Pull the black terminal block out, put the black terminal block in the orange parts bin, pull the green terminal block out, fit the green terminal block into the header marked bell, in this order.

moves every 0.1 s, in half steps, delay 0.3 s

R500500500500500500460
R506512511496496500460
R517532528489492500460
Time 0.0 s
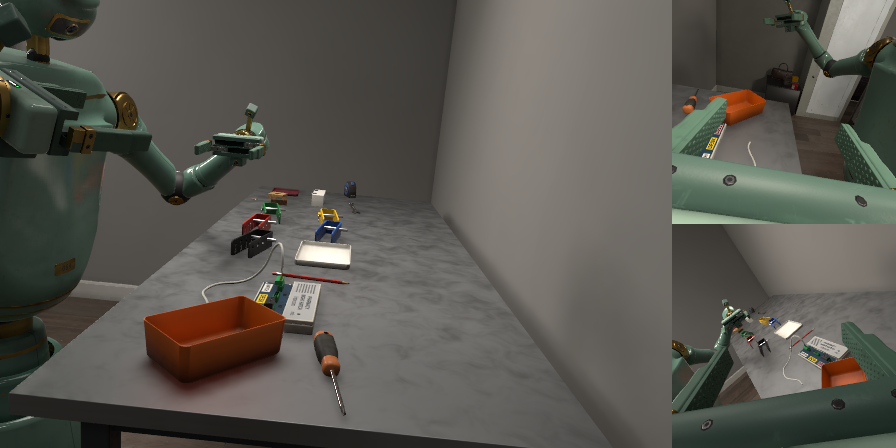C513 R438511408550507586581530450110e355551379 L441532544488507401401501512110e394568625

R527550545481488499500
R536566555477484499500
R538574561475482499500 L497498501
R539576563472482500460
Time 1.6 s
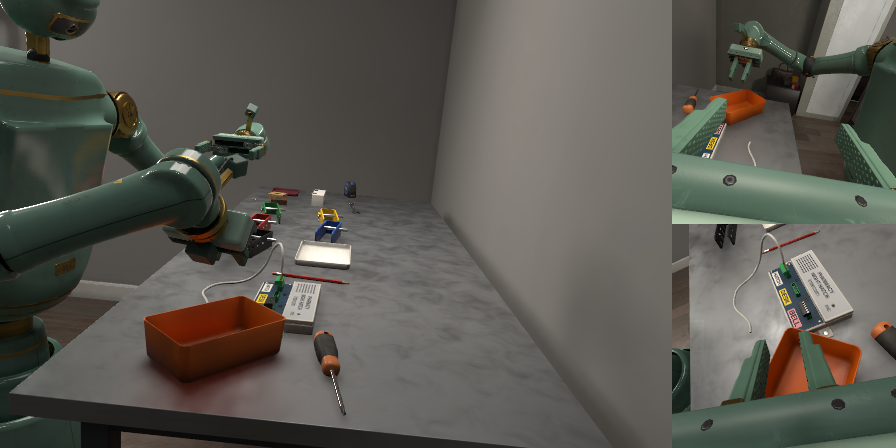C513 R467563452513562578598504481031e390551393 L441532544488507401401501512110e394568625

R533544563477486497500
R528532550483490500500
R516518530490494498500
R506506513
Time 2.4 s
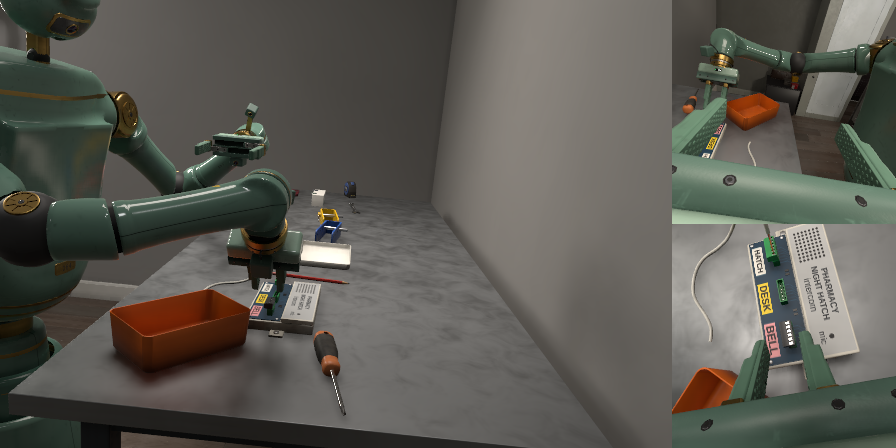C513 R478579471502580560600500497031e410547412 L441532544488507401401501512110e394568625

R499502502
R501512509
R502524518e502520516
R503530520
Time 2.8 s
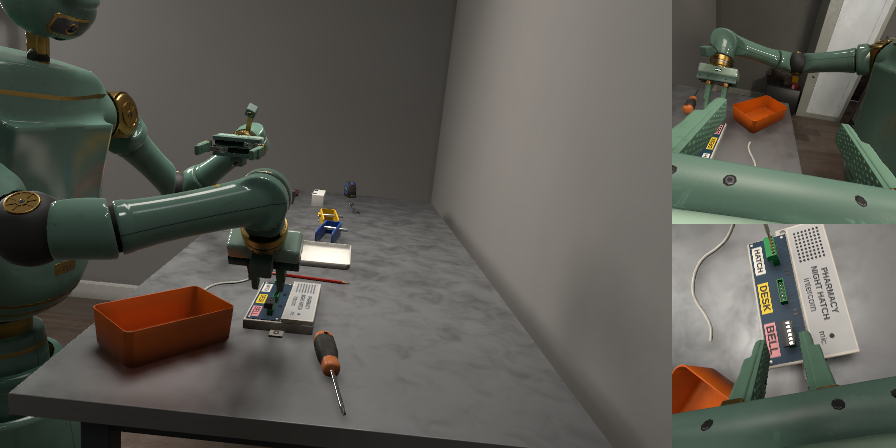C513 R478579472502580560600500496031e410547412 L441532544488507401401501512110e394568625

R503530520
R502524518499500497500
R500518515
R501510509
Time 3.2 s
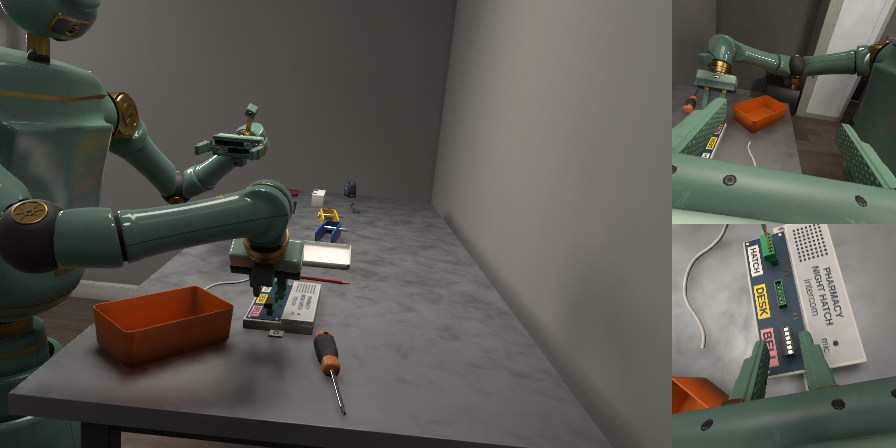C513 R479585476502580560600500496031e411550416 L441532544488507401401501512110e394568625

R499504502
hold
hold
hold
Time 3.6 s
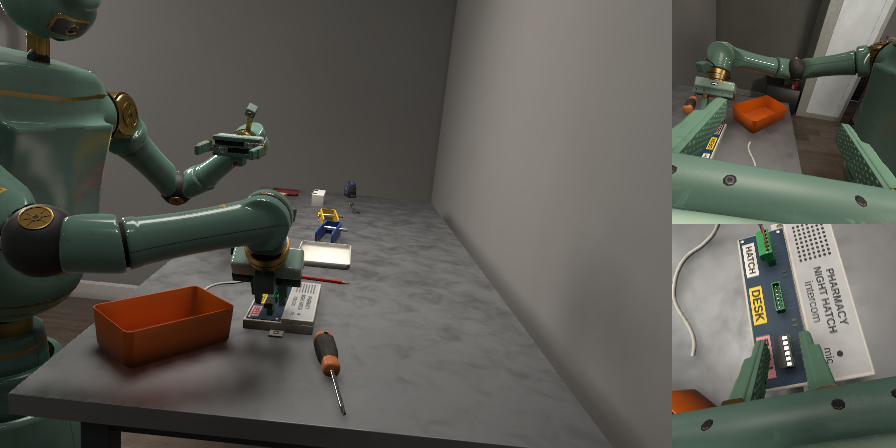C513 R479588478503580560600499497031e411552417 L441532544488507401401501512110e394568625

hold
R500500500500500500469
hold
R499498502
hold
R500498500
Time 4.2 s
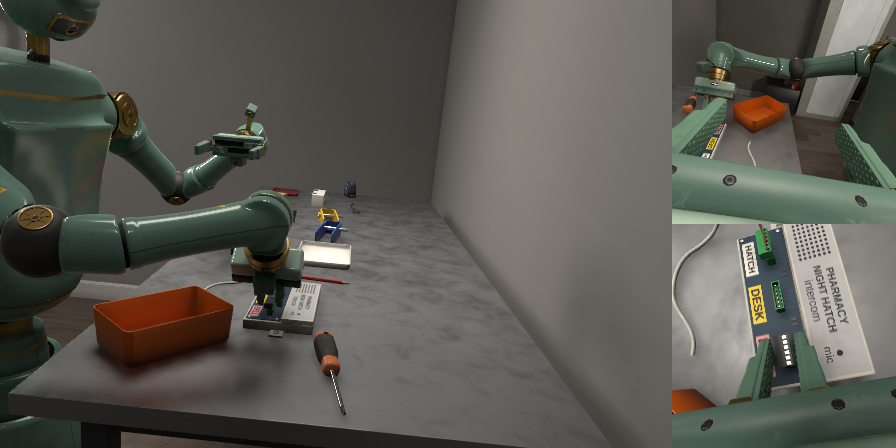C513 R479588477503580560600499497014e411552417 L441532544488507401401501512110e394568625

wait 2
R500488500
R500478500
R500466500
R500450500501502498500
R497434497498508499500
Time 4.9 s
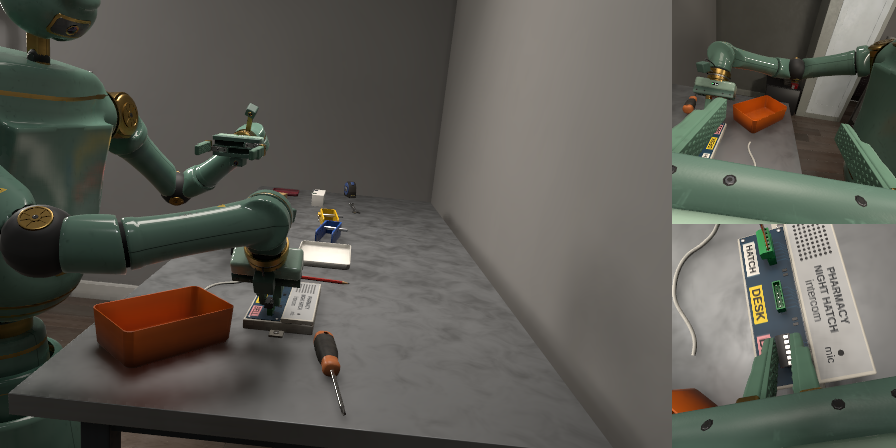C513 R479588477502581559600500497014e411552417 L441532544488507401401501512110e394569625

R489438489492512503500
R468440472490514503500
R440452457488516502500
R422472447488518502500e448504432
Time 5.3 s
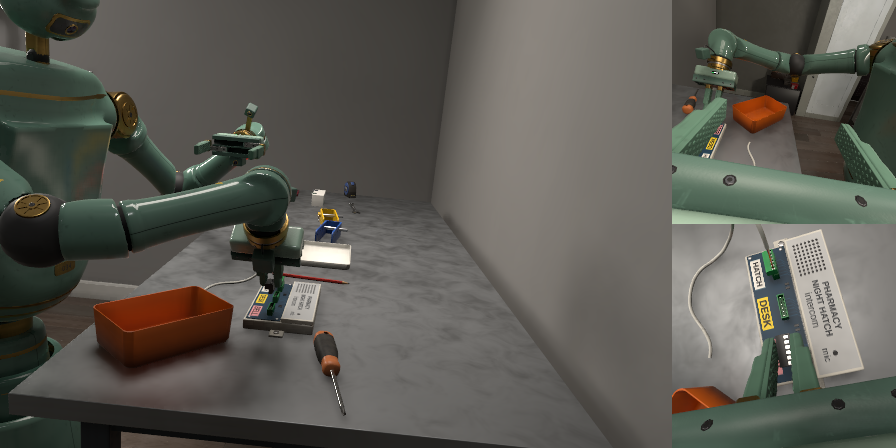C513 R479578477505581558600500493014e412548415 L441532544488507401401501512110e394568625

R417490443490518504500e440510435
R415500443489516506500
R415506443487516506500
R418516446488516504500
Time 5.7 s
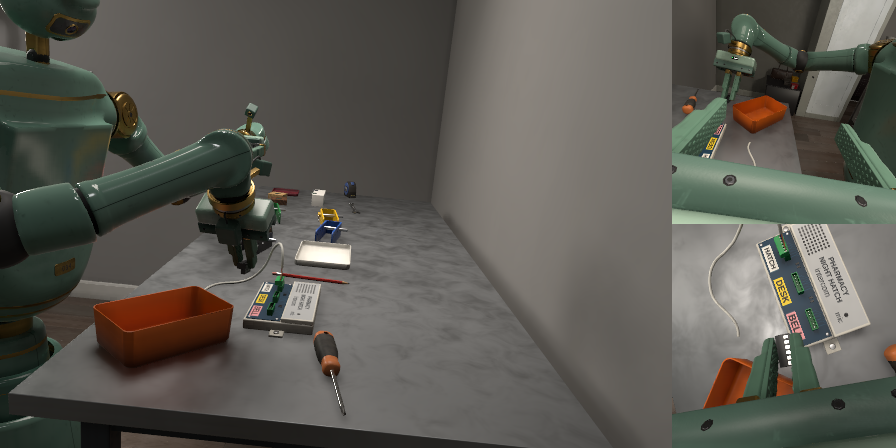C513 R464569467512586550598499478014e401546400 L441532544488507401401501512110e394568625

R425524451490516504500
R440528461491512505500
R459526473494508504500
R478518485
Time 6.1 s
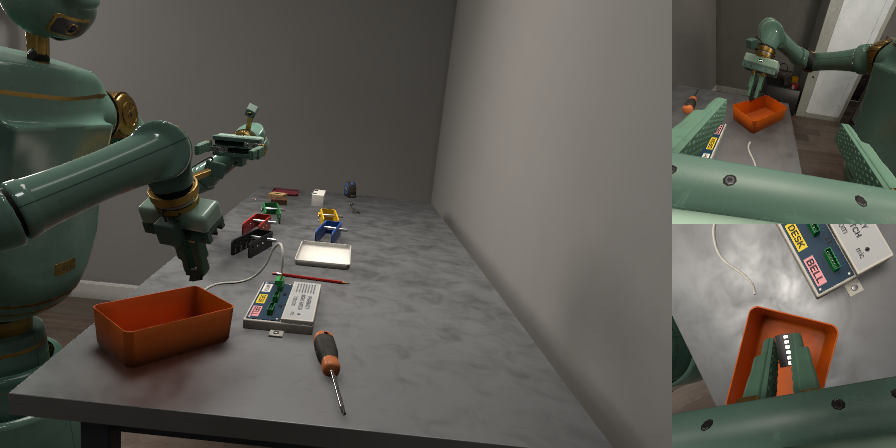C513 R448572455515590541594499467014e387546388 L441532544488507401401501512110e394568625

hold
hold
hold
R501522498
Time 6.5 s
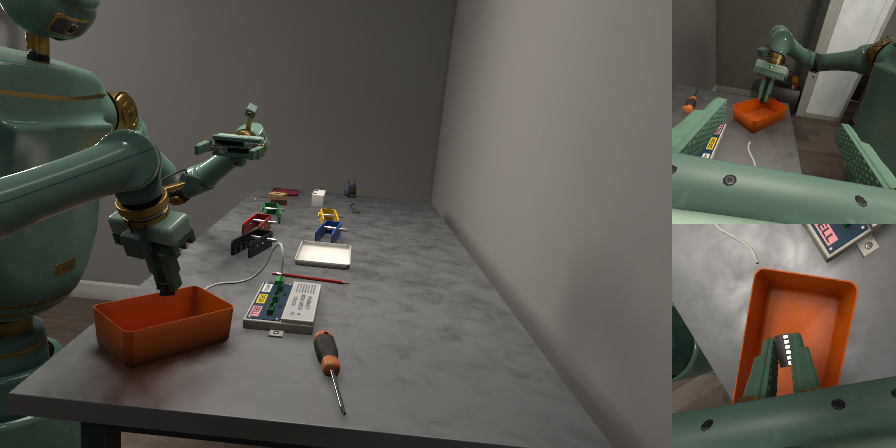C513 R442576451515591538593500463014e381547385 L441532544488507401401501512110e394568625

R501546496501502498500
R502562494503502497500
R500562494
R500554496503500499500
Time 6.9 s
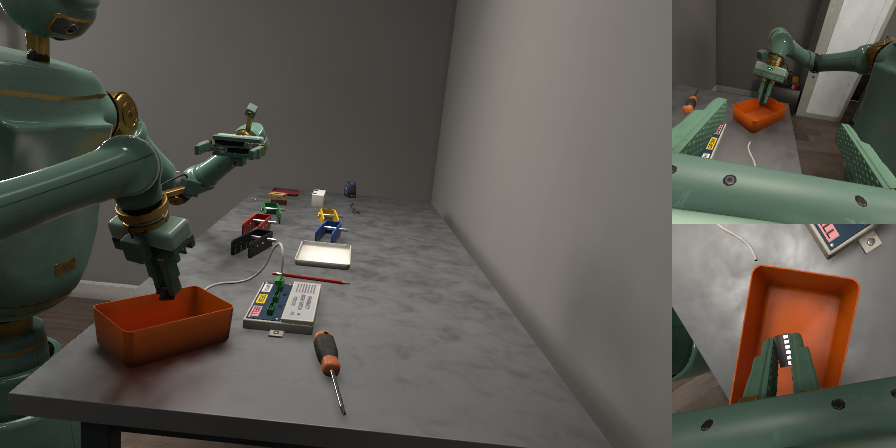C513 R442579451515591538593500463014e381547385 L441532544488507401401501512110e394568625

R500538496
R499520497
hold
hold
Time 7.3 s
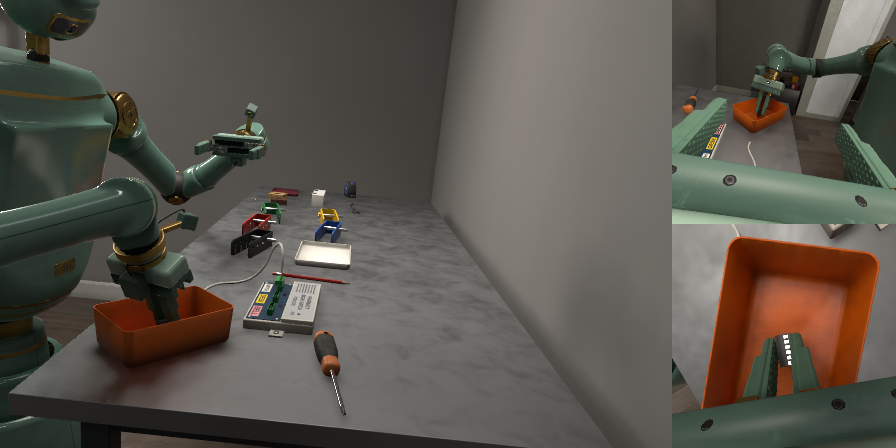C513 R443592450516590540593500463014e376553385 L441532544488507401401501512110e394568625

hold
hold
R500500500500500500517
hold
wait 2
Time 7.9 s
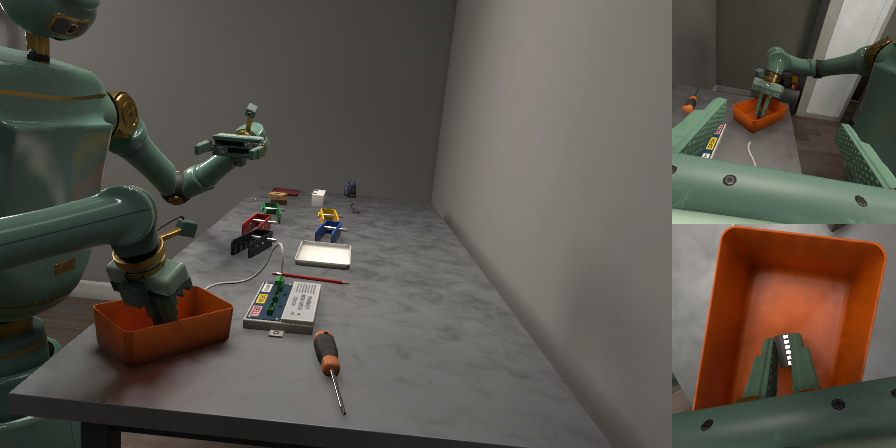C513 R443593450516590540593500463016e375553385 L441532544488507401401501512110e394568625

R499494502
R499468502
R501440503e514484497
R512420513503496499500
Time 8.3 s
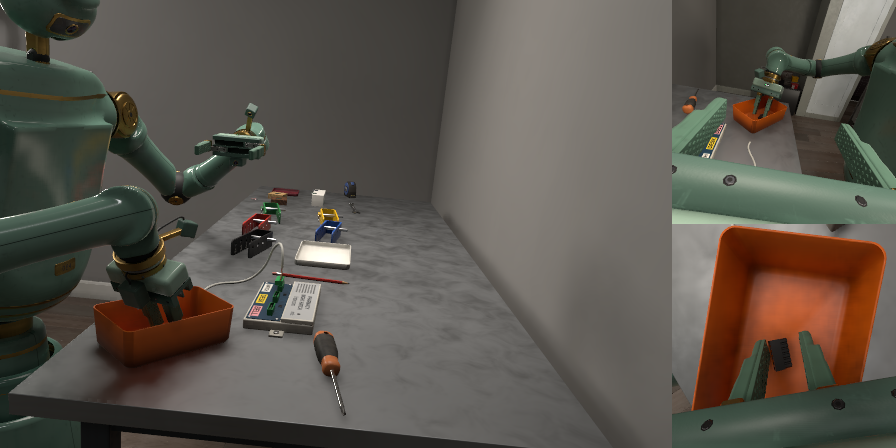C513 R443593450516590540593500463031e375553385 L441532544488507401401501512110e394568625

R527416530505492498500
R548438552507488499500
R567464570509486499500
R576486580512484498500
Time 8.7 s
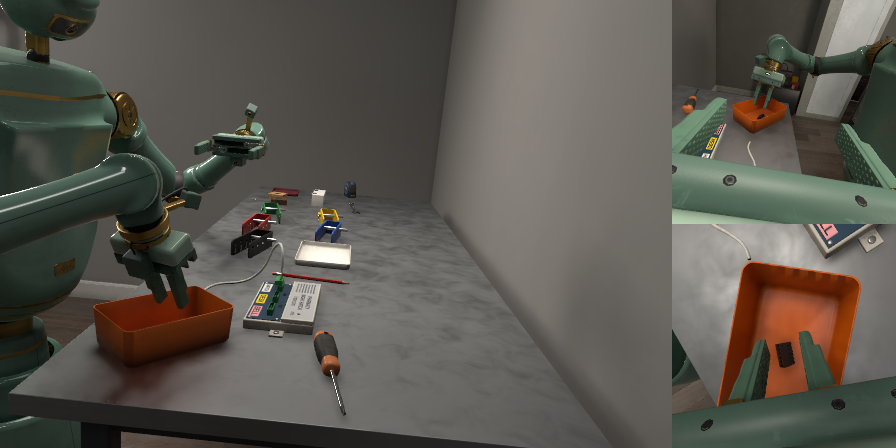C513 R445578453516589542594500465031e382549386 L441532544488507401401501512110e394568625

R576496580512484496500
R575500582510484496500
R575500582510486497500e566502582
R574506585510486496500
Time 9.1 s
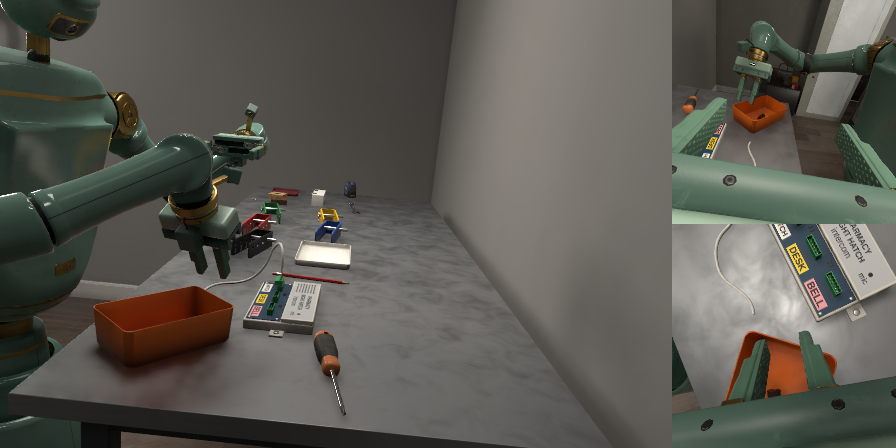C513 R461573469511586550597501476031e399549399 L441532544488507401401501512110e394568625

R567514585510486496500
R550530585510486496500
R533542584510486496500
R514544568508490497500
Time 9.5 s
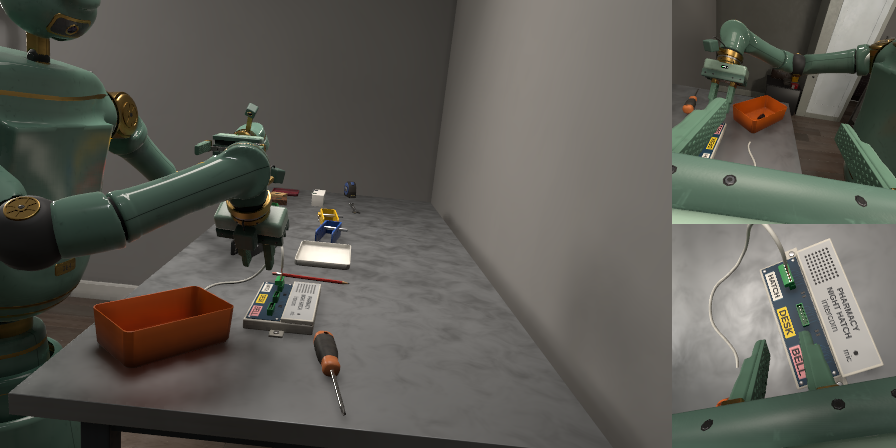C513 R474574484507583556599501486031e410548413 L441532544488507401401501512110e394568625

R504536549505492498500
R499522525
hold
hold
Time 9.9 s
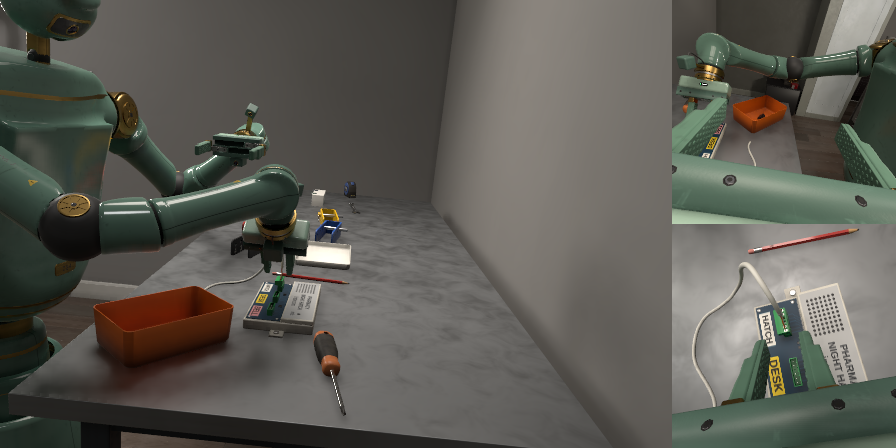C513 R480581500503579561600500496031e417549428 L441532544488507401401501512110e394568625

hold
R501510513501500498500
R502520529
R500524532503500499500
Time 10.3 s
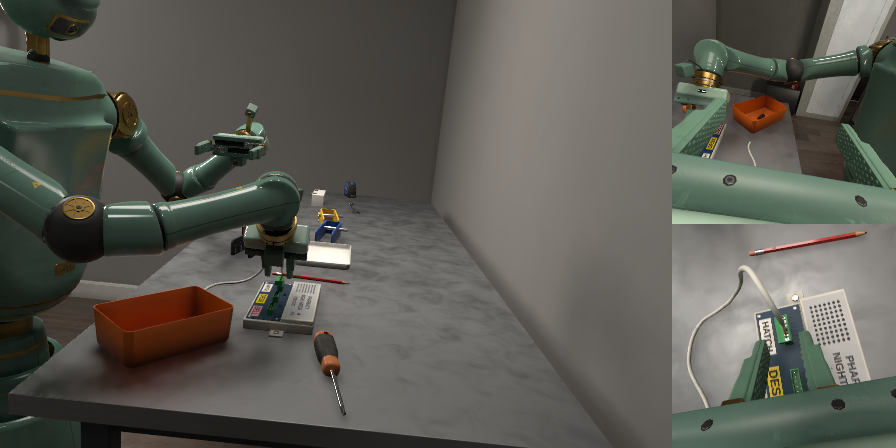C513 R480583502502579562600500497031e417551431 L441532544488507401401501512110e394568625

R500518528
R500510515
hold
hold
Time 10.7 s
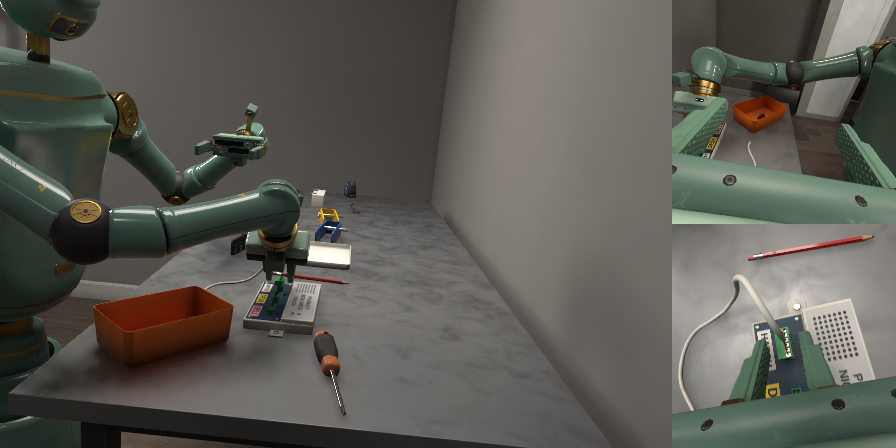C513 R480587507503578563600499497031e417552434 L441532544488507401401501512110e394568625

hold
hold
hold
R497498501
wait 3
R500498500500500500469
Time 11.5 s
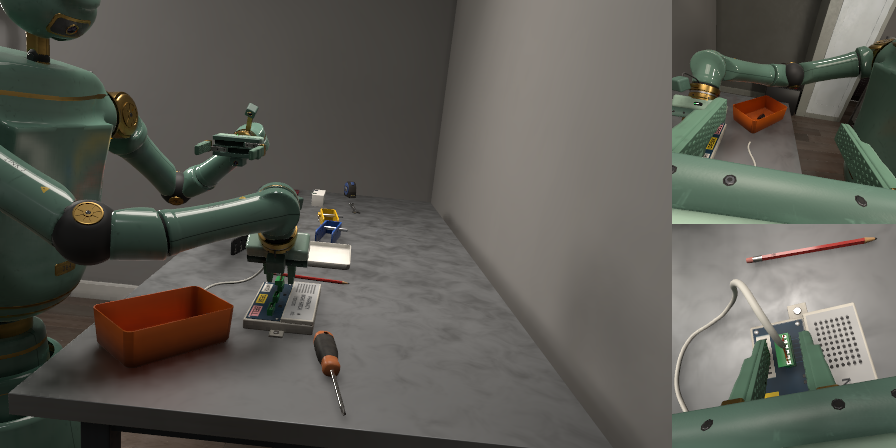C513 R480588508503578563600499497031e417553436 L441532544488507401401501512110e394568625

hold
hold
hold
hold
hold
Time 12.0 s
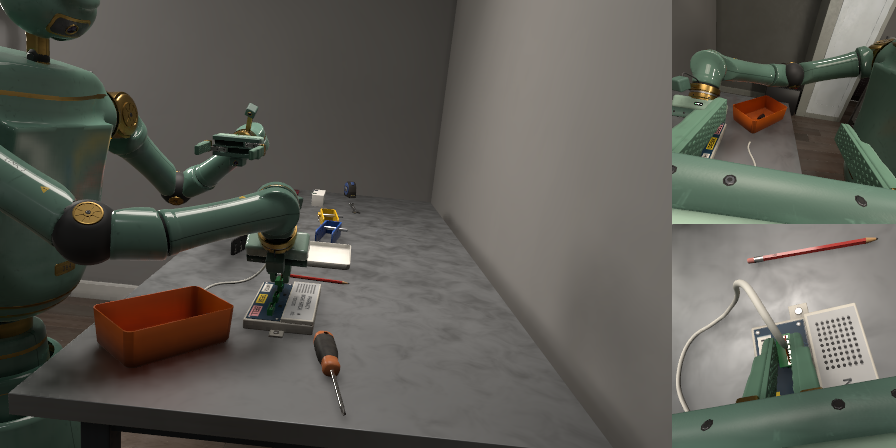C513 R480588508503578563600499497014e417553436 L441532544488507401401501512110e394568625

R500488500
R500476500
R501462498e503490497
R499448491
R497456464
R495476436
R497488410
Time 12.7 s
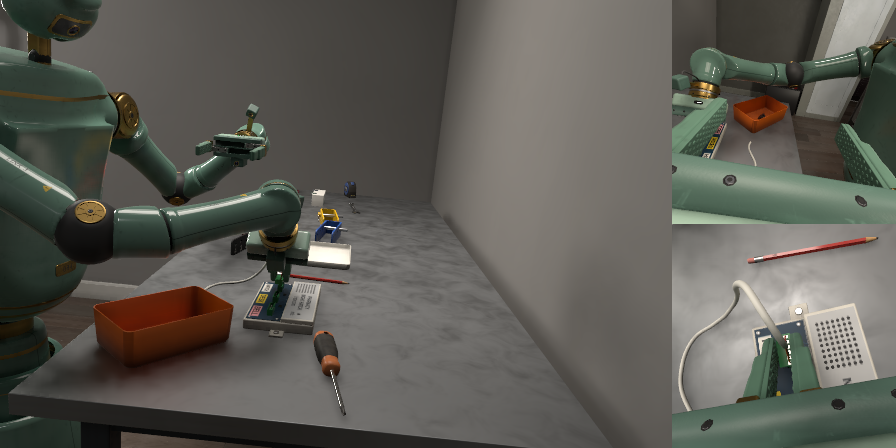C513 R481583508503578563600499497014e418551435 L441532544488507401401501512110e394568625

R495498399
R493506398
R494514412
R497524443
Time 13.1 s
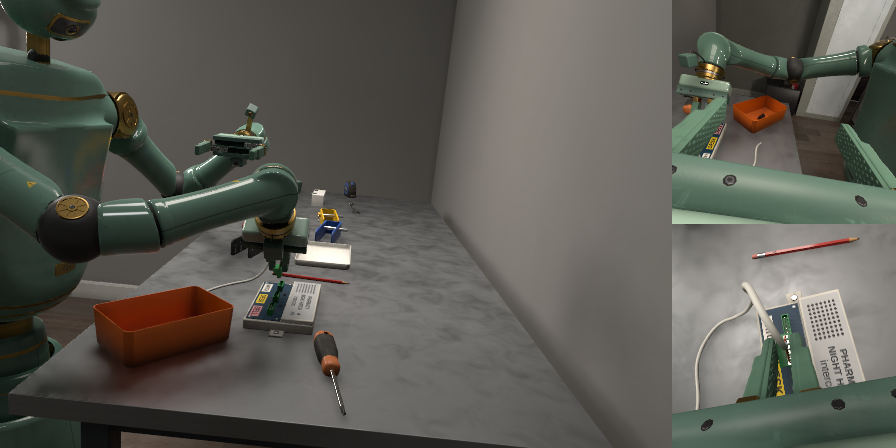C513 R480579494503578563600498496014e414550423 L441532544488507401401501512110e394568625

R498532473e488516493
R499522491e492516503
R499508497e497506501
hold
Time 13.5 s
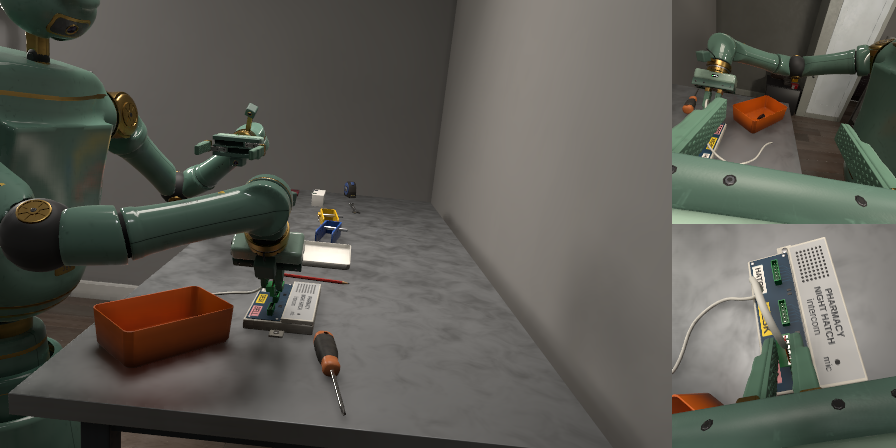C513 R479583478503578563600499497014e411551416 L441532544488507401401501512110e394568625

hold
R500500500
R500504500499500497500
R499506502
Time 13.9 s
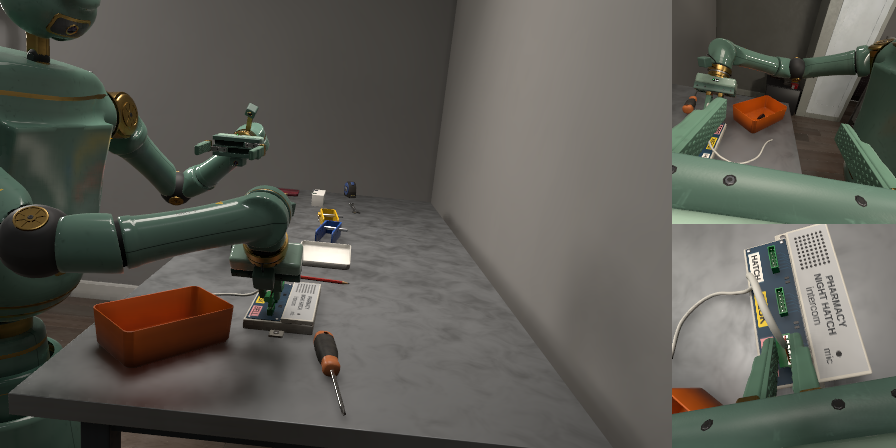C513 R479585477503578563600499497014e410552416 L441532544488507401401501512110e394568625

R498506499
R500506500
R500506500
hold
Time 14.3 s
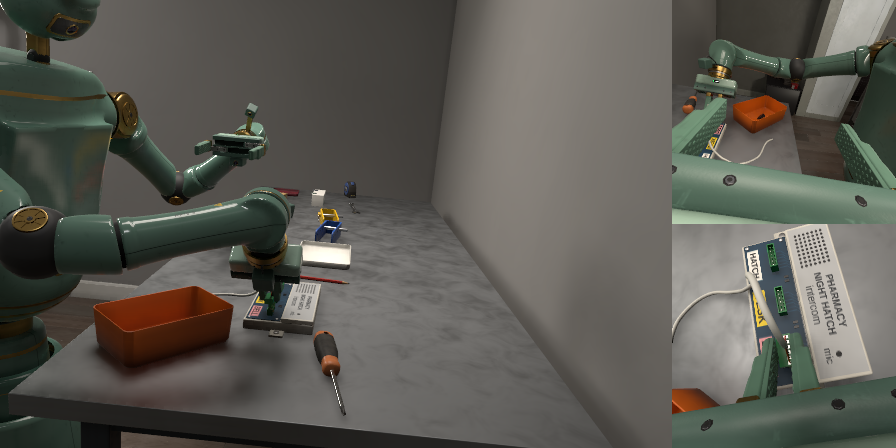C513 R479586477504578562600498497014e410552416 L441532544488507401401501512110e394568625

hold
hold
R500512500
R498522499497502501500
R499528497496502500500
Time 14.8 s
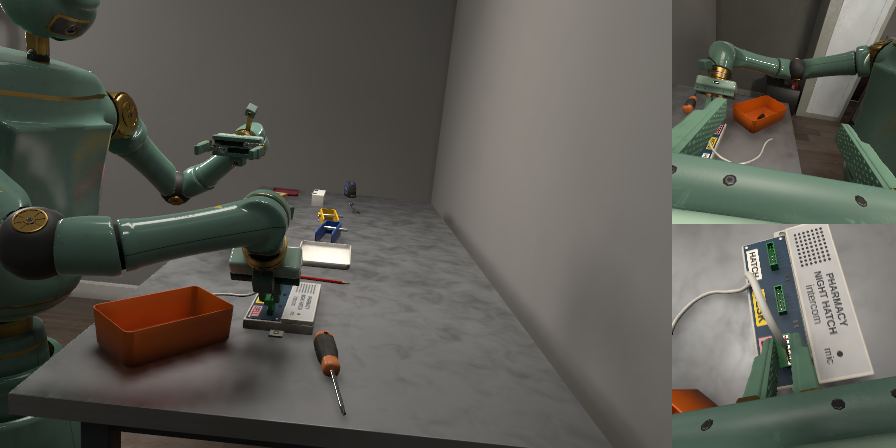C513 R479586478504578563600498497014e410552416 L441532544488507401401501512110e394568625

R499532497495500502500
hold
hold
R500518500
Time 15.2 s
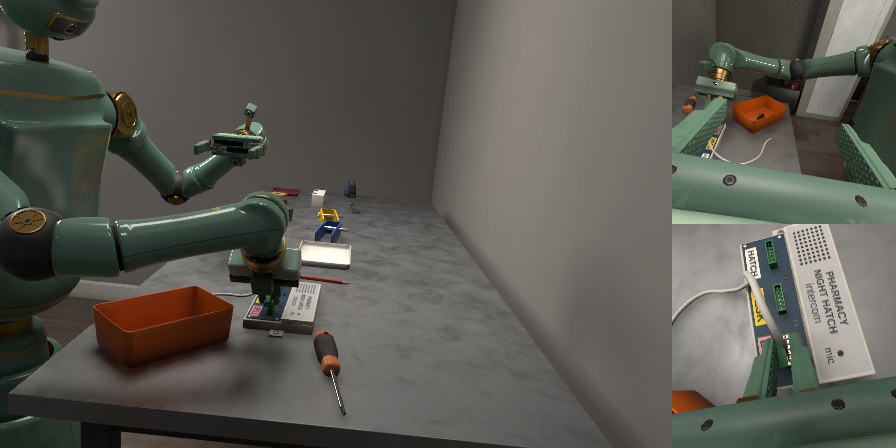C513 R479587478505578562600497496014e410553416 L440532544488507401401501512110e394568625

R500508500497500501500
R500500500
R500494500500500500500
hold
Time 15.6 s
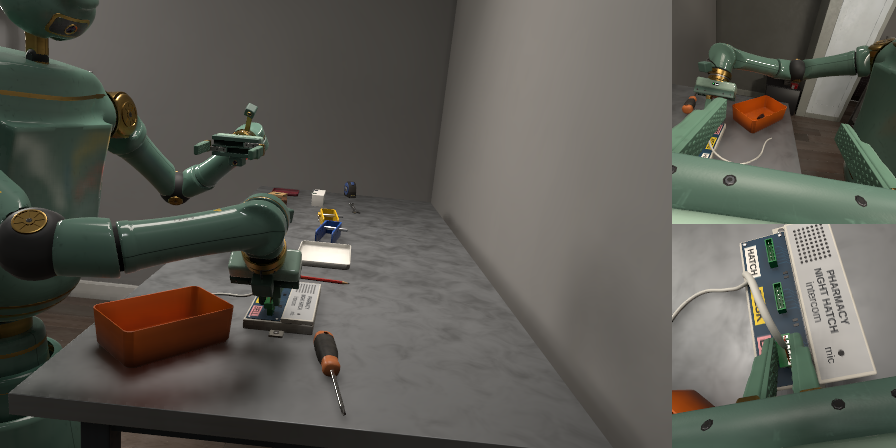C513 R479588477504578563600498497014e410553416 L441532544488507401401501512110e394568625

hold
R500504500498500499500
R498514499
R499522497496500500500
R499530497
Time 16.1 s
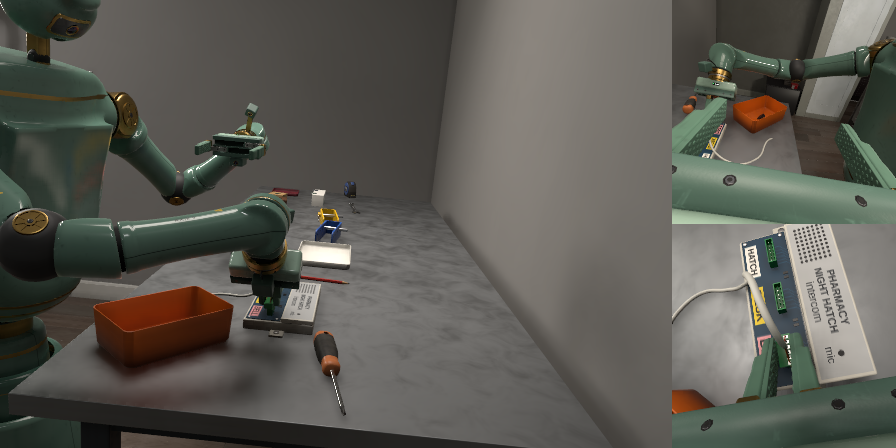C513 R479588477503578563600498497014e410553416 L441532544488507401401501512110e394568625

hold
hold
R500520500
R500510500497500501500
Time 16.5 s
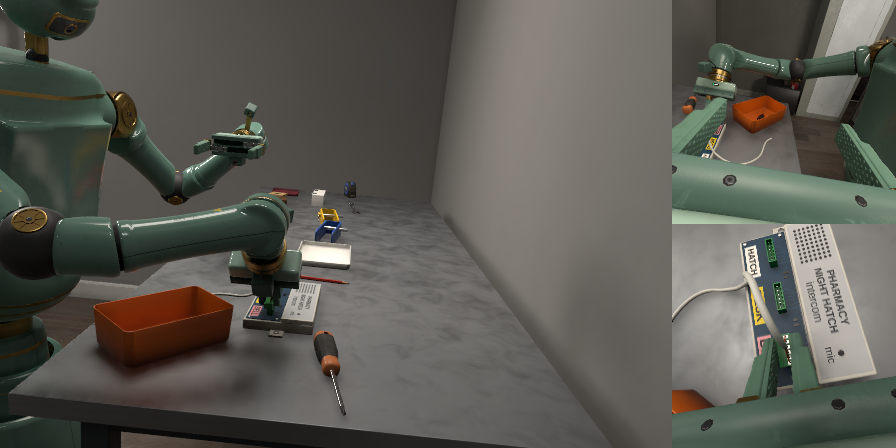C513 R479588477504578563600498497014e410553416 L440532544488507401401502512110e394568625

R500502500
R500494500500500500500
hold
hold
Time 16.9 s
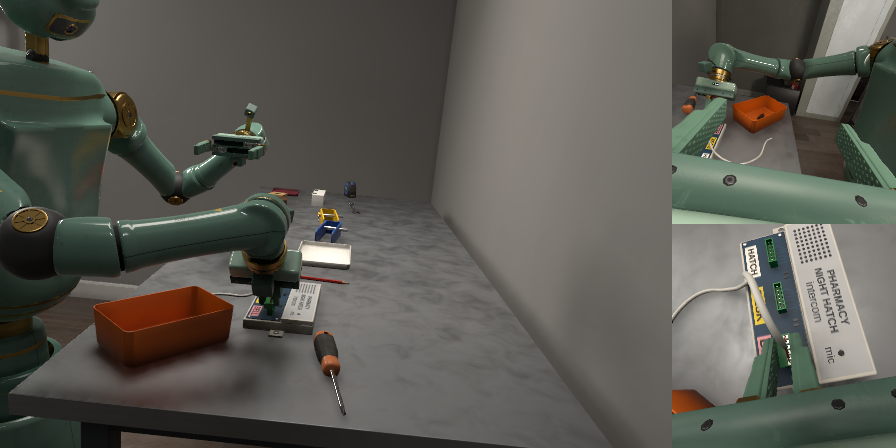C513 R479588477504578563600498497014e410553416 L441532544488507401401501512110e394569625

hold
hold
R500494500501502498520
hold
R498502499
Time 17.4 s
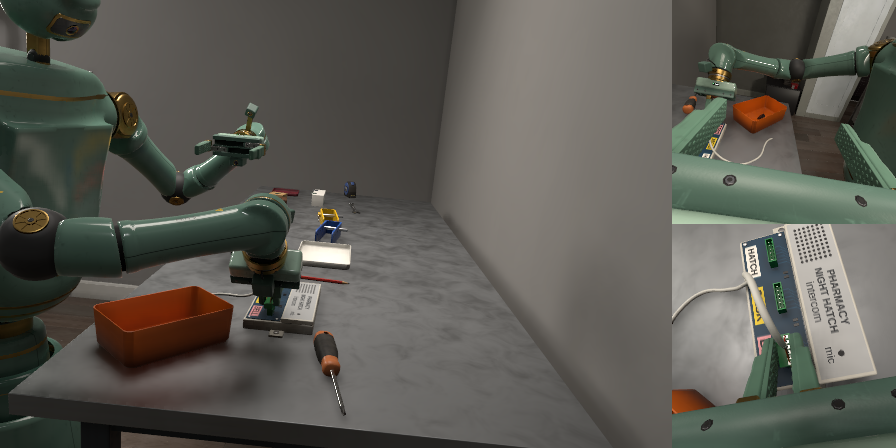C513 R479588477503578562600499497014e410552416 L441532544488507401401501512110e394568625

R498502495
R498480482
R493454469
R477434461502504501500e481484460
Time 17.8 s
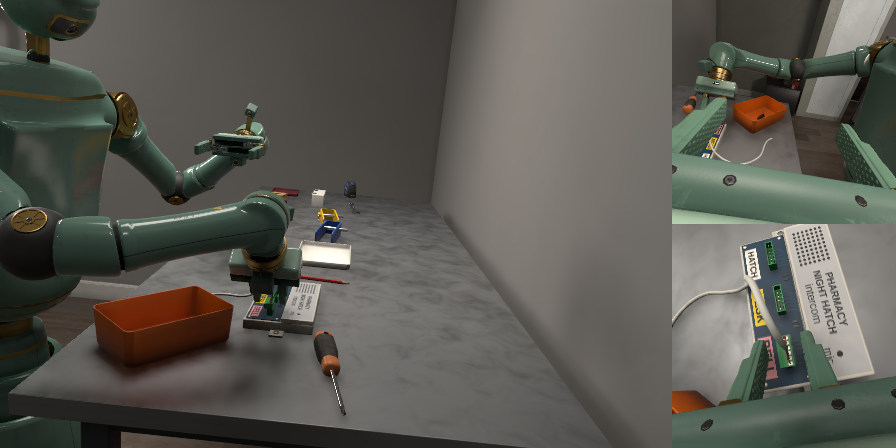C513 R479587478504578563600498496034e410553416 L441532544488507401401501512110e394568625

R458426460504510501500
R444424463506514500500
R438432471508514501500
R446446479508512501500
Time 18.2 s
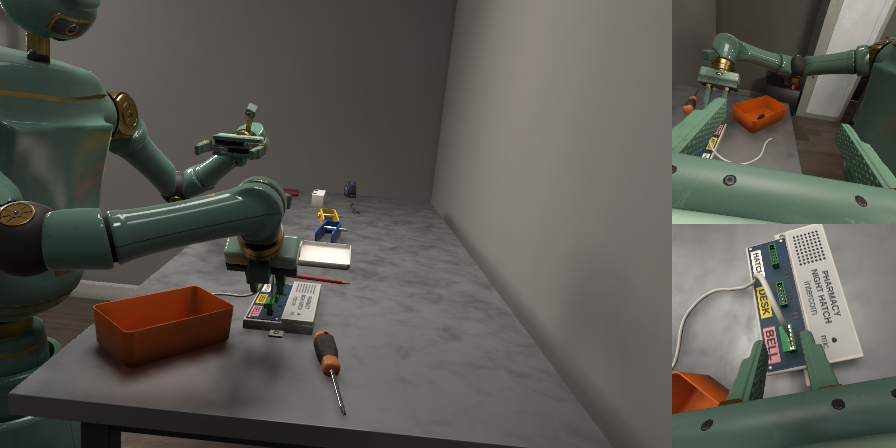C513 R477579472505578563600498495034e408550410 L441532544488507401401501512110e394568625

R458460486506508502500
R478478491504504501500
hold
hold
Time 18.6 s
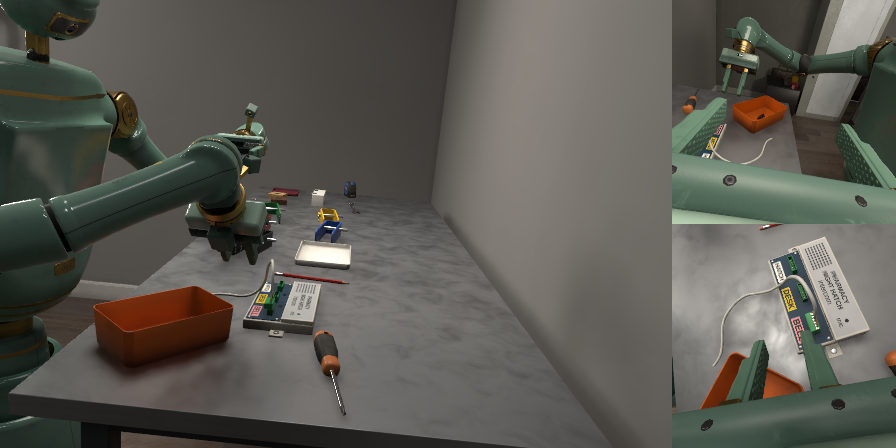C513 R465564465512574566599499484034e397550397 L441532544488507401401501512110e394568625

hold
hold
hold
hold
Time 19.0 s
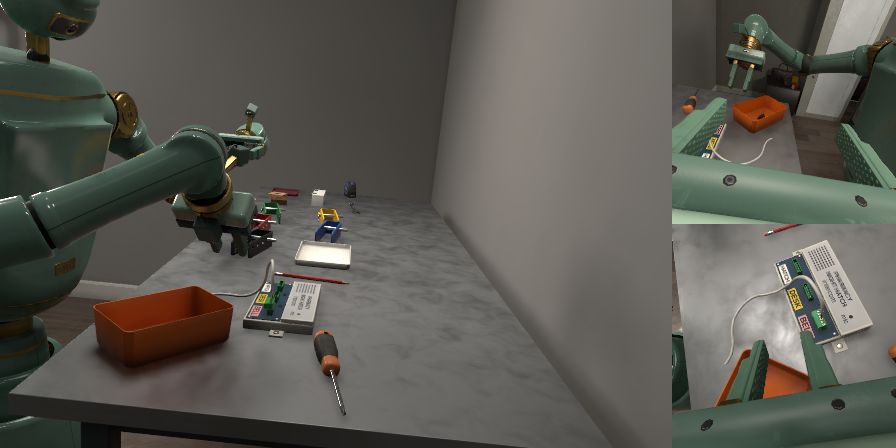C513 R463562464512573567598499482034e396550397 L441532544488507401401501512110e394568625

hold
hold
hold
hold
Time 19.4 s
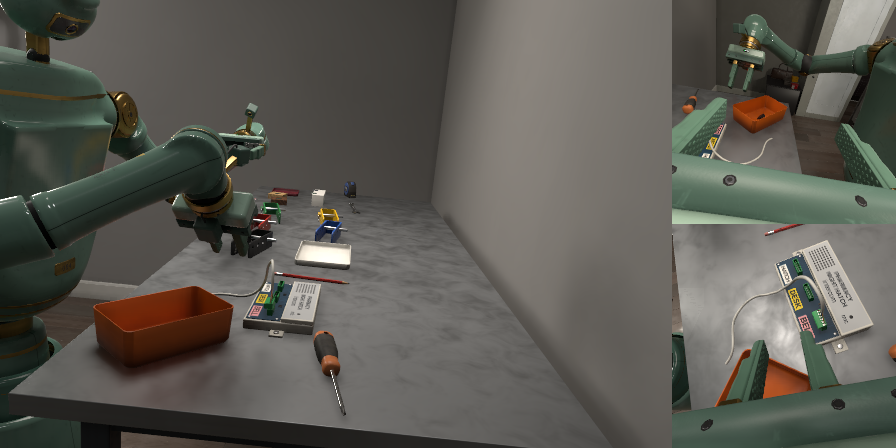C513 R463562464512573567598499483034e396550397 L441532544488507401401501512110e394568625

hold
hold
hold
hold
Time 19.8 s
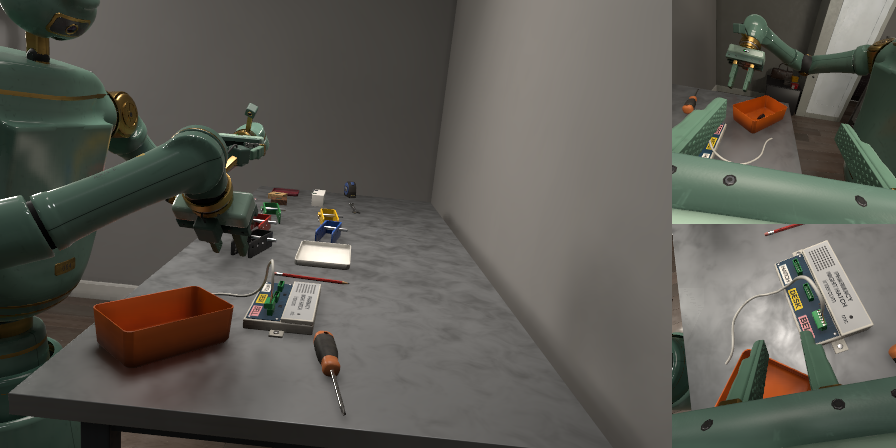C513 R463562464512573567598499483034e396550397 L441532544488507401401501512110e394568625

done
